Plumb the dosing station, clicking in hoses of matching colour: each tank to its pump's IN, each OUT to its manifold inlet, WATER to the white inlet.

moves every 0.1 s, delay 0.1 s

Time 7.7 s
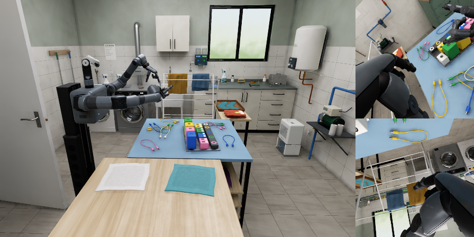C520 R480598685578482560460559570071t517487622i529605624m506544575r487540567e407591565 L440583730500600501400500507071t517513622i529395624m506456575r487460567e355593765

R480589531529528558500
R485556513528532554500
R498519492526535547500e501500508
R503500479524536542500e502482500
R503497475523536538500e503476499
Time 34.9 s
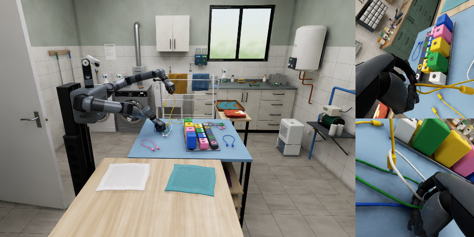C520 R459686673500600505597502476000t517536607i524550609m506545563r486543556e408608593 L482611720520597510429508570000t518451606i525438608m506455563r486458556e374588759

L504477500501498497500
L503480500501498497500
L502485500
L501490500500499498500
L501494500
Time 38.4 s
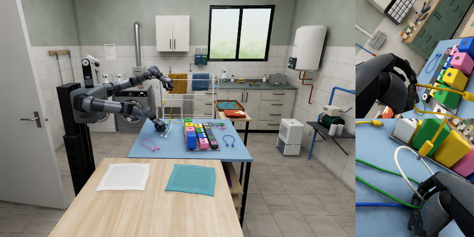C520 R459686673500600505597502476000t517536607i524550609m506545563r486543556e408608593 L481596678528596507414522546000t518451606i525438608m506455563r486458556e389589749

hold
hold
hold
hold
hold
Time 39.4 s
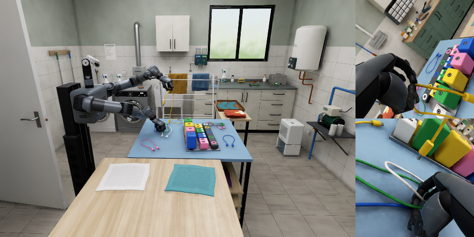C520 R459686673500600505597502476000t517536607i524550609m506545563r486543556e408608593 L480596677529596507414522546000t518451606i525438608m506455563r486458556e390589749

R500502500t501512495i499490493m500500501r500500501 L499499502
R500504500t500497502i501507501m500499505r500499505 L498499503500499500500
R499504500t499481505i502525504m500499507r500500507 L497499506
R499500500t500477504i503529504m500498509r500498508 L496499509500498500500
R499494500t500475503i503528502m500500508r500498506 L494499513500497500500
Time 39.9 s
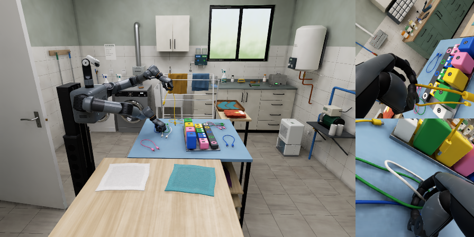C520 R459687673500600505597501476002t517533609i525558610m506544567r487542561e408609593 L480596679529596507414522545000t518451606i525438608m506455563r486458556e388588750

R500489500t500491499i500504497 L493500517499496501500
R501479499t500503496i500498496m500501502e503485496 L492499520499496501500
R501472498t500501500i500499500 L490499523500495500500e479491512
R504472494499499500500t500507498i500495498m500500498r500500499 L487498527500494500500
R508475488499498500500t500502498i500497499m500499500r500500501 L486497530500493501500
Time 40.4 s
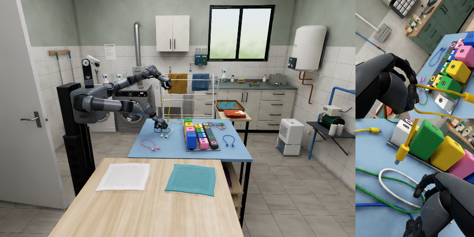C520 R459680673500600505597502476028t517515609i527576609m506544575r487540566e409604591 L476596687527596508411522539000t518451606i525438608m506455563r486458556e380586755

R511478483499497500500m500500501 L485498532500493501500
R513481480498496500500t500503499i500496500m500500501r500500501 L485499534499492501500
R515483478498496500500t500504500i500495500 L485498535499492501500
R514483479498497500500 L484497535500492501500
R512485483498498500500t500503500i500497500 L484498535500492501500
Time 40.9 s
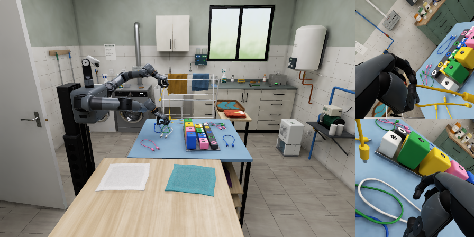C520 R466667664500600502598501481021t517520608i526571609m506544575r487540567e410597582 L467595707525596511406522525000t518451606i525438608m506455563r486458556e362578761

R509488487499498500500t500503500i500498500 L485498533499493501500
R505494492 L487498530499494501500
Rt500500499i500499500 L489498528500494501500
R500500500499500500500t500503498i499495498m500500498r500501498 L490499524500494501500
Rt500501500i500500501m500500499r500500499 L491500521500495501500
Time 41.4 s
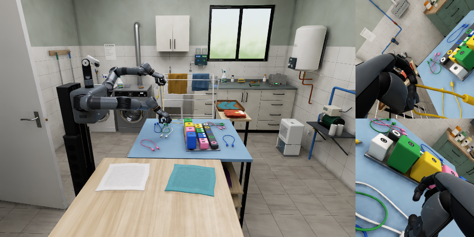C520 R470662658499600500599501484015t518524608i526567609m506544575r487540567e410594578 L460594724522597513403521513000t518451606i525438608m506455563r486458556e344567759

Rt500503499i500497499 L492499517500496501500
Rt499500501i500502501m500500501r500500501 L494499514500497500500
L495499510500498500500
Rt500499501 L497499507500498500500
L498500504
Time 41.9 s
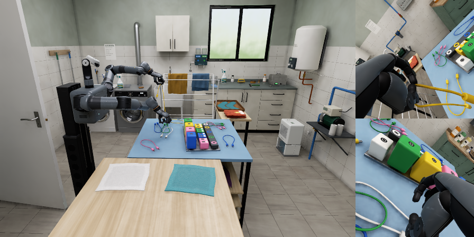C520 R470662658500600500599500484012t517526607i526566609m506544575r487540567e410594578 L456594733521597514402520506000t518451606i525438608m506455563r486458556e336563757

Ri500501500
L500500500
hold
hold
hold
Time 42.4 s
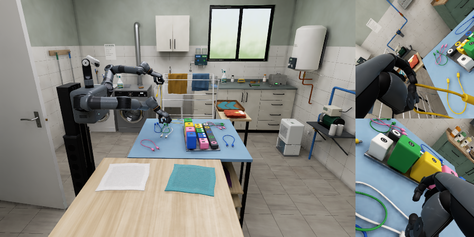C520 R470662658500600500599500484013t517526608i526567609m506544575r487540567e410594578 L455594735520597514402520505000t518451606i525438608m506455563r486458556e335562757

hold
hold
hold
hold
hold
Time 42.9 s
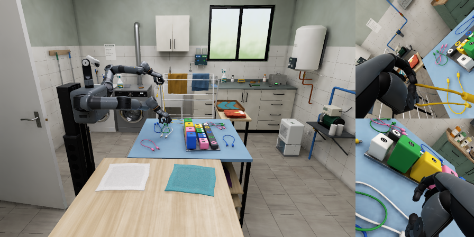C520 R470662658500600500599500484013t517526608i526567609m506544575r487540567e410594578 L455594735520597514402520505000t518451606i525438608m506455563r486458556e335562757

hold
hold
hold
hold
hold
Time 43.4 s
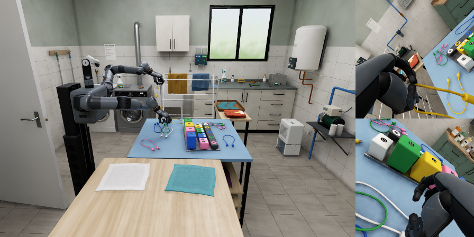C520 R470662658500600500599500484013t517526608i526567609m506544575r487540567e410594578 L455594735520597514402520505000t518451606i525438608m506455563r486458556e335562757

hold
hold
hold
hold
hold
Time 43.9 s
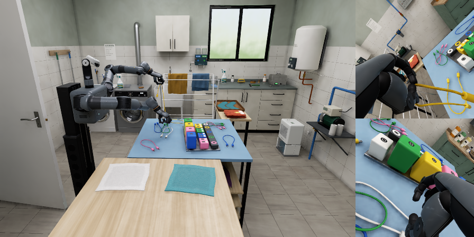C520 R470662658500600500599500484013t517526608i526567609m506544575r487540567e410594578 L455594735520597514402520505000t518451606i525438608m506455563r486458556e335562757

hold
hold
hold
hold
hold
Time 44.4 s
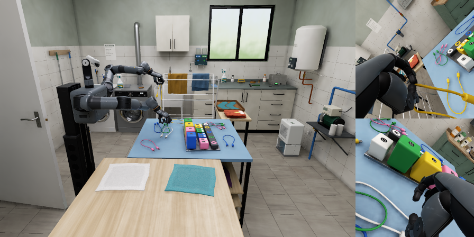C520 R470662658500600500599500484013t517526608i526567609m506544575r487540567e410594578 L455594735520597514402520505000t518451606i525438608m506455563r486458556e335562757

hold
hold
hold
hold
hold
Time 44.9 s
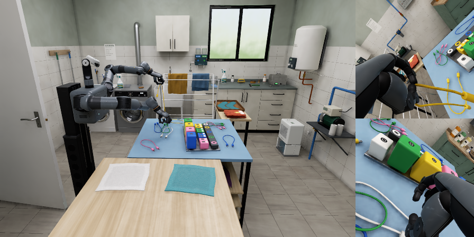C520 R470662658500600500599500484013t517526608i526567609m506544575r487540567e410594578 L455594735520597514402520505000t518451606i525438608m506455563r486458556e335562757

hold
hold
hold
hold
hold
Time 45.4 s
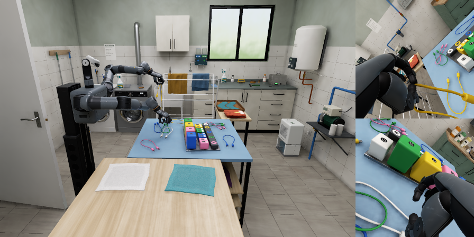C520 R470662658500600500599500484013t517526608i526567609m506544575r487540567e410594578 L455594735520597514402520505000t518451606i525438608m506455563r486458556e335562757

hold
hold
hold
hold
hold
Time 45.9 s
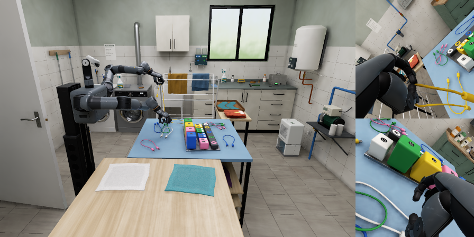C520 R470662658500600500599500484013t517526608i526567609m506544575r487540567e410594578 L455594735520597514402520505000t518451606i525438608m506455563r486458556e335562757

hold
hold
hold
hold
hold
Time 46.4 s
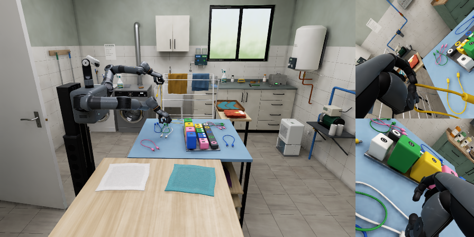C520 R470662658500600500599500484013t517526608i526567609m506544575r487540567e410594578 L455594735520597514402520505000t518451606i525438608m506455563r486458556e335562757

hold
hold
hold
hold
hold
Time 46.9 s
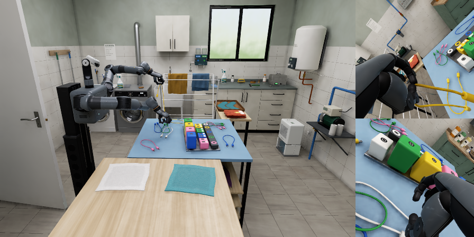C520 R470662658500600500599500484013t517526608i526567609m506544575r487540567e410594578 L455594735520597514402520505000t518451606i525438608m506455563r486458556e335562757

hold
hold
hold
hold
hold
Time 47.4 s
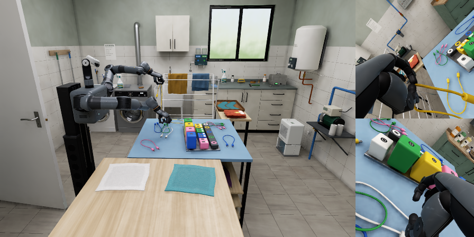C520 R470662658500600500599500484013t517526608i526567609m506544575r487540567e410594578 L455594735520597514402520505000t518451606i525438608m506455563r486458556e335562757

hold
hold
hold
hold
hold
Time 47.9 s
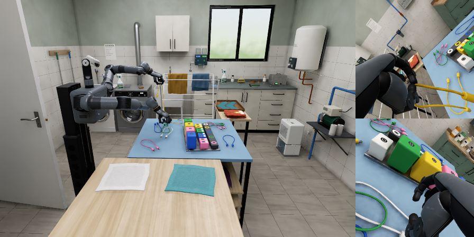C520 R470662658500600500599500484013t517526608i526567609m506544575r487540567e410594578 L455594735520597514402520505000t518451606i525438608m506455563r486458556e335562757

hold
hold
hold
hold
hold
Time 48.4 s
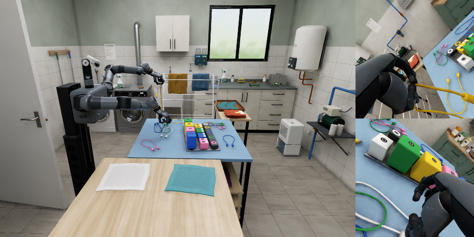C520 R470662658500600500599500484013t517526608i526567609m506544575r487540567e410594578 L455594735520597514402520505000t518451606i525438608m506455563r486458556e335562757

hold
hold
hold
hold
hold
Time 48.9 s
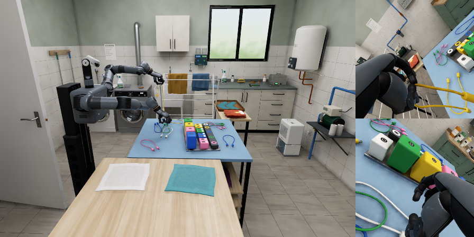C520 R470662658500600500599500484013t517526608i526567609m506544575r487540567e410594578 L455594735520597514402520505000t518451606i525438608m506455563r486458556e335562757

hold
hold
hold
hold
hold
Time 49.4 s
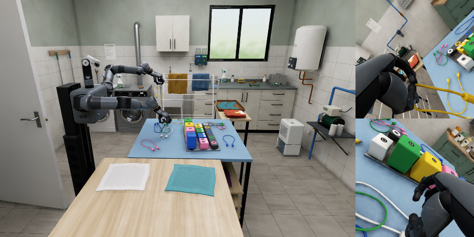C520 R470662658500600500599500484013t517526608i526567609m506544575r487540567e410594578 L455594735520597514402520505000t518451606i525438608m506455563r486458556e335562757

hold
hold
hold
hold
hold
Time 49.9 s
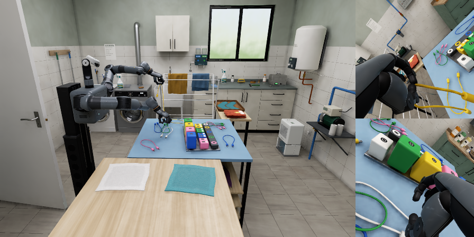C520 R470662658500600500599500484013t517526608i526567609m506544575r487540567e410594578 L455594735520597514402520505000t518451606i525438608m506455563r486458556e335562757

hold
hold
hold
hold
hold
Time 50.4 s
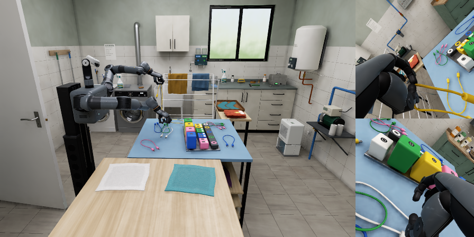C520 R470662658500600500599500484013t517526608i526567609m506544575r487540567e410594578 L455594735520597514402520505000t518451606i525438608m506455563r486458556e335562757

hold
hold
hold
hold
hold
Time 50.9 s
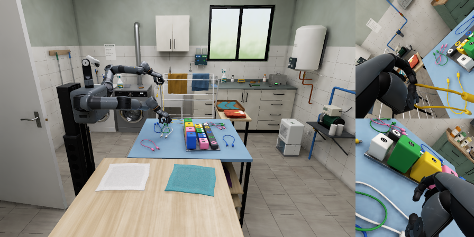C520 R470662658500600500599500484013t517526608i526567609m506544575r487540567e410594578 L455594735520597514402520505000t518451606i525438608m506455563r486458556e335562757

hold
hold
hold
hold
hold
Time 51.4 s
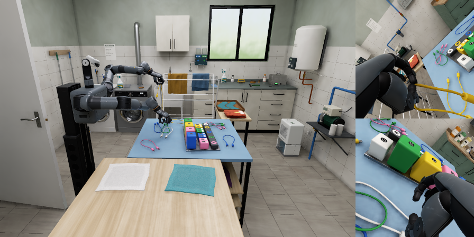C520 R470662658500600500599500484013t517526608i526567609m506544575r487540567e410594578 L455594735520597514402520505000t518451606i525438608m506455563r486458556e335562757

hold
hold
hold
hold
hold
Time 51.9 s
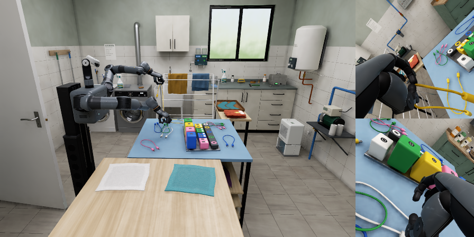C520 R470662658500600500599500484013t517526608i526567609m506544575r487540567e410594578 L455594735520597514402520505000t518451606i525438608m506455563r486458556e335562757

hold
hold
hold
hold
hold
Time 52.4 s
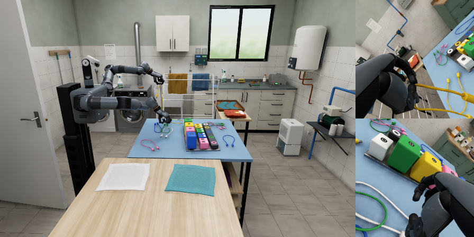C520 R470662658500600500599500484013t517526608i526567609m506544575r487540567e410594578 L455594735520597514402520505000t518451606i525438608m506455563r486458556e335562757

hold
hold
hold
hold
hold
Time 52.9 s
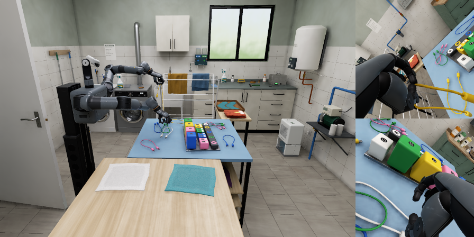C520 R470662658500600500599500484013t517526608i526567609m506544575r487540567e410594578 L455594735520597514402520505000t518451606i525438608m506455563r486458556e335562757

hold
hold
hold
hold
hold
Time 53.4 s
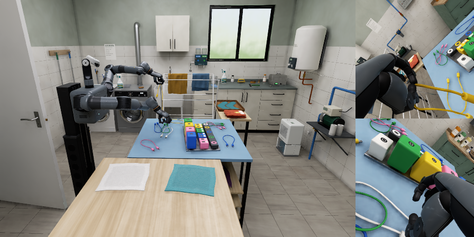C520 R470662658500600500599500484013t517526608i526567609m506544575r487540567e410594578 L455594735520597514402520505000t518451606i525438608m506455563r486458556e335562757

hold
hold
hold
hold
hold
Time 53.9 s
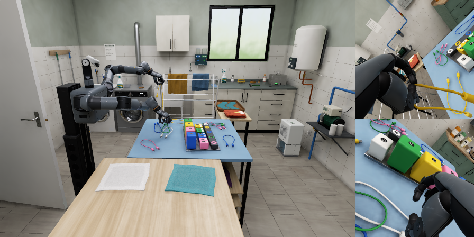C520 R470662658500600500599500484013t517526608i526567609m506544575r487540567e410594578 L455594735520597514402520505000t518451606i525438608m506455563r486458556e335562757

hold
hold
hold
hold
hold
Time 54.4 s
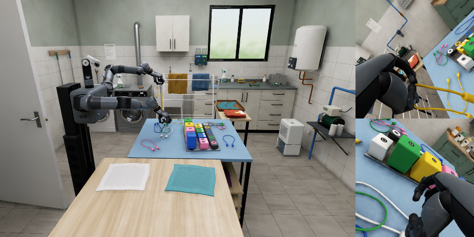C520 R470662658500600500599500484013t517526608i526567609m506544575r487540567e410594578 L455594735520597514402520505000t518451606i525438608m506455563r486458556e335562757

hold
hold
hold
R498501500500497500500
R495503501500493500500e500497493
